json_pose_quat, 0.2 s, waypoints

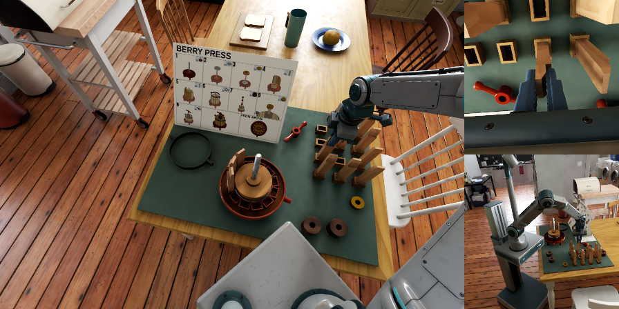R 465 316 144, -1 1 -100, -78 -63 0, 10. Base. Head 52 61. Camera -36 202 763, 30 38 -87, 79 -61 0
{"arm": {"position": [0.465, 0.316, 0.144], "rotation": [0.003, -0.903, 0.429, 0.006], "gripper": 0.010}, "base": [0.000, 0.000, 0.000], "head": [0.911, 1.062]}

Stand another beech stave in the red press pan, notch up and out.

{"arm": {"position": [0.465, 0.316, 0.162], "gripper": 0.000}}
